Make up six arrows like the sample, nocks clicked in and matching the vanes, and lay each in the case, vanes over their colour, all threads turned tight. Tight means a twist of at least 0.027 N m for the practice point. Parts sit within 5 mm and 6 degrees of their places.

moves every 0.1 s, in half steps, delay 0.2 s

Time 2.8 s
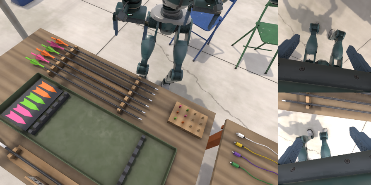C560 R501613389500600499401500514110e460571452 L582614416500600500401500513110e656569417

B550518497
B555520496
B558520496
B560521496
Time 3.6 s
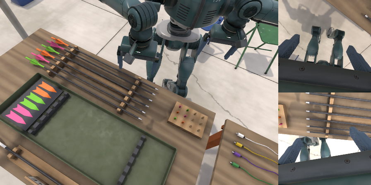C560 R509614342500600500401500516110e469571408 L590614367500600500401500515110e664569369

B536513497
B526510498
B516506499
hold
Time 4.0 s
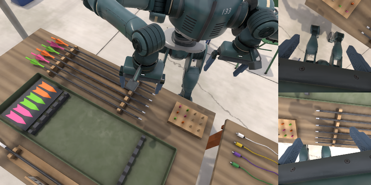C560 R512614323500600500401500517110e472571388 L593615347500600501401500516110e667569347

hold
B500500500
B503501500
B504501500
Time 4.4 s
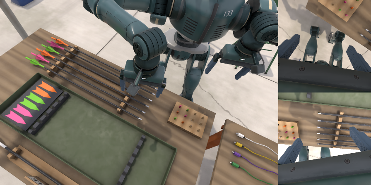C560 R512614321500600500401500517110e473571384 L593614345500600500401500516110e668569343

B504502500
B505502500
B506502500
B507502499
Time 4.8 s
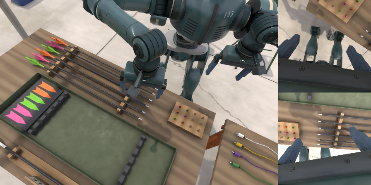C560 R512614320500600499401500517110e473571383 L594614343500600500401500516110e668569342

B507502499
B507503500
B508503500
B509503499
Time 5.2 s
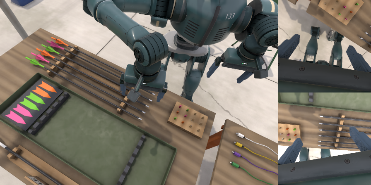C560 R512614317500600500401500517110e474571380 L594614340500600500401500517110e668569338

B509503499
B509503499
B509504500
B509504500
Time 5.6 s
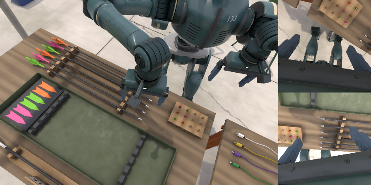C560 R513614313500600500401500517110e474571376 L595614336500600500401500517110e669569334

B510503499
B510503499
B510504499
B510504499
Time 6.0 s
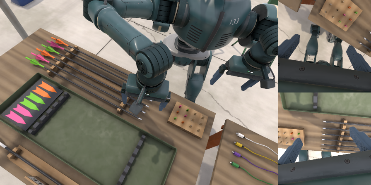C560 R514614308500600500402500517110e475571372 L595614332500600500401500517110e670569330

B510503500
B509503500
B509503499
B508503499
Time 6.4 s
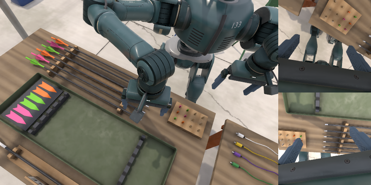C560 R514614304500600500402500517110e476571367 L596614327500600500401500517110e670569325

B508503500
B508503500
B507503499
B506502499
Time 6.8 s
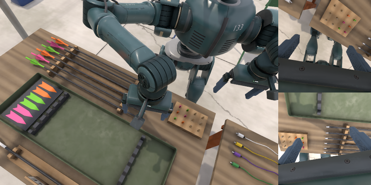C560 R515614300500600500402500518110e476571363 L597614323500600500401500517110e671569321

B506502500
B505502500
B504502500
B504501500
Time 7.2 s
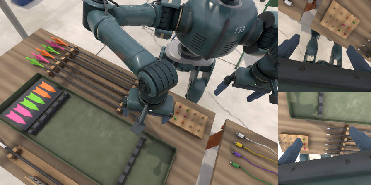C560 R515614297500600500402500518110e477571361 L597614320500600500402500517110e671569318

hold
B502501499
hold
hold
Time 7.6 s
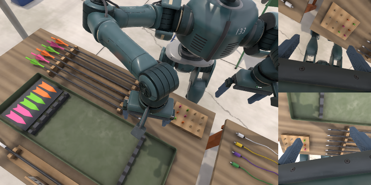C560 R515614296500600500402500518110e477571359 L597614318500600500402500517110e672569316

hold
hold
hold
hold
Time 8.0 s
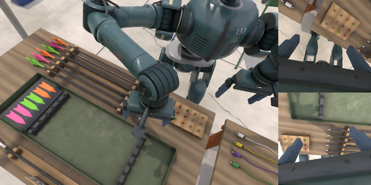C560 R515614296500600500402500518110e477571359 L597614318500600500402500518110e672569316

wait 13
R489504510500510500460 L498502500500490500460
R475510520500522500460 L498504498500478500460
R455518535500538500460 L494506499500462500460
R441526549500552500460 L491510497500446500460
R430530557500560500460 L491512497500438500460
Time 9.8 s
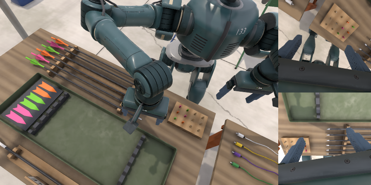C560 R512615299500600500404500529091e475572361 L597615318500600500400500506096e672569316

R428530559500562500460 L491512497500438500460e495486505
R428530559500562500460 L491512497500436500460
R428530559500562500462 L491510497500436500460
R428530559502564500500 L491512497500434500465
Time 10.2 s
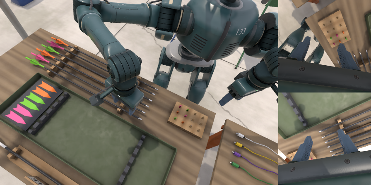C560 R496622311500600499428500569055e465578376 L595618317500600500408500460060e670567316

R428530559502564500500 L491512497500434500500
R426532560500564500500 L491512495500436500500
R426532562500564500500 L491512497500436500500e491482505
R428530561502564500500 L491512497500434500500
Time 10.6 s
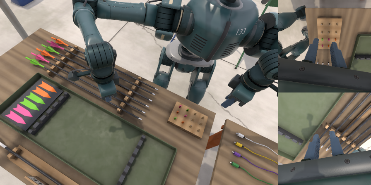C560 R480629325500600500469500595022e459586393 L593620317500600501439501421024e668565316

R428530559502562500500 L491510497498436500500
R428532558500562500500 L491512495500436500500
R430534557500558500500 L491512497500434500500
R435538552500544500500 L490512498500434500500
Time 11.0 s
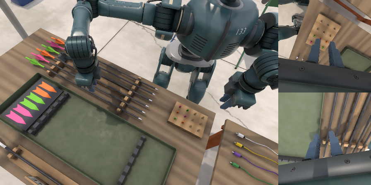C560 R464636338500600500518500598022e458594410 L591623316500600500485500401020e666562317

R440544547500530502500e513528543 L491512497500436500500
R446552545500514502500 L491512497500436500500
R451556540 L491512497500434500500e487482508
R455556537 L491510497498436500500
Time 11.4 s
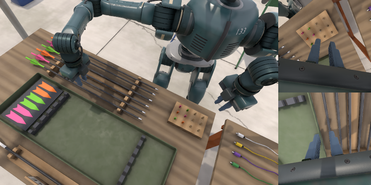C560 R450645349500600499546500589022e460600422 L589626315500600501534500406020e664560318

R459550535500500500500 L491510495498436500500
R467538525 L491512495500436500500
R480526515 L491512497500436500500
R491512507 L491512497500434502500
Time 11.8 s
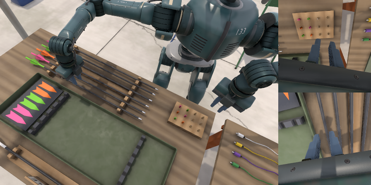C560 R440657358500600500547500588022e462604429 L587628315500600500575500434020e661556319

L491512497500434502500
L491512497500436500500e481482509
L491512497500436500500
L491512497500436500500
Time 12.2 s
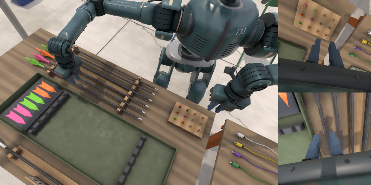C560 R438659359500600500547500588022e462604430 L585631314500600500598500479020e658554320

L491512495500434500500
R500500500 L490512498500434500500
L491512497500436500500
L491510497500436500500
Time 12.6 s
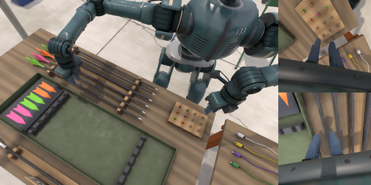C560 R438659359500600500547500588022e462604430 L583634313500600500596500528020e653551322

L491510497500436500500
L491514497500438500500
L489520496500442500500
L487534496500454500500
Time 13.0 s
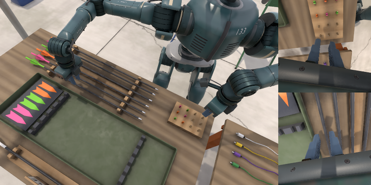C560 R438659359500600500547500588022e462604430 L581636313500600500571500570020e648548324

L485550494500470500500
L483564494500486500500
L483570494
L487556496
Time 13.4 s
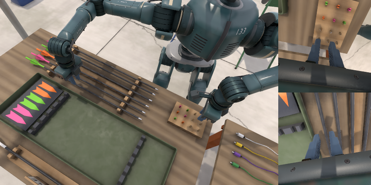C560 R438659359500600500547500588022e462604430 L578645311500600500547500588020e641549323

L491534497
L498518498
hold
hold
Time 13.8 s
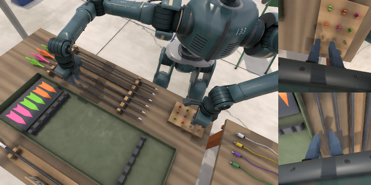C560 R438659359500600500547500588022e462604430 L576656311500600500547500588020e635555320

hold
R502508500 L502508498
R506520497 L503520495
R508534497 L505534493
R509544495 L505542493
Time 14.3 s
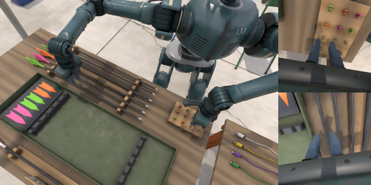C560 R438660359500600500547500588022e462604430 L576657310500600500547500588020e634555320

R508546497e499504496 L503544495
R504540497 L501538496
R500528500 L502528498
R500518500 L502518500
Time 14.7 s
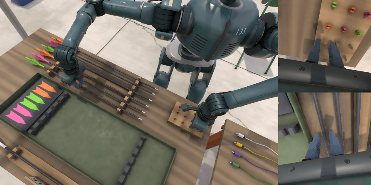C560 R440669358500600500546500589022e462604429 L577666309500600500547500588020e632560318

L500508502
R500502500
hold
R500500500500500500478 L500500500500500500480
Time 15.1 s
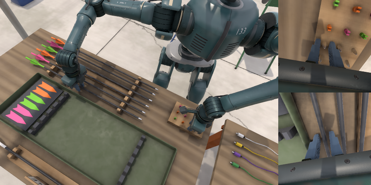C560 R440673358500600500547500588022e462604428 L577670309500600500547500588020e630562317

hold
hold
hold
hold
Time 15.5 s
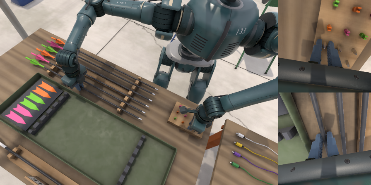C560 R440673358500600500547500588008e462604428 L577670309500600500547500588010e630562317

hold
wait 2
R500490500 L500492500
R500476500 L500482500
R500460500 L500470500500498502500
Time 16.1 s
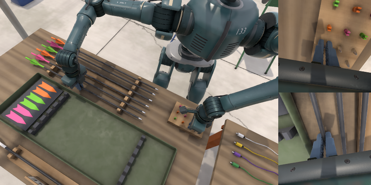C560 R440673358500600500547500588007e462604428 L577670309500600500547500588007e630562317

R498444502 L498462500502496502500
R492424503 L488456500505488507500
R484412504e500504498 L476458502511476517500
R479402507e497502490 L462462502520462527500
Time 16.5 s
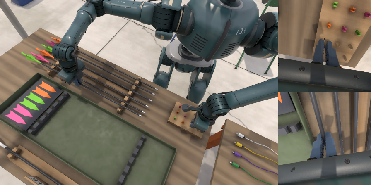C560 R440663358500600499547500588007e462604430 L577663309499600501544500590007e633559318

R477394510e493496483 L450464502529450534500
R477394510 L443464501538444535500
R477402510 L443462501542444534500
R483424507 L443460501545446532500
